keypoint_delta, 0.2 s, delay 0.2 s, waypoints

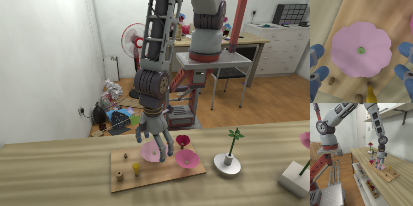R -9 461 433, 1 100 0, 68 -1 -73, 103, tips 18 -59 146, 18 60 146, -18 59 146, -18 -59 146. Base. Camera 1327, -1 54 84, 100 1 0

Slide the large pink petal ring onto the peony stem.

R502521499500499499494502505t500500500i500500500m500500500r500500500 B500500500
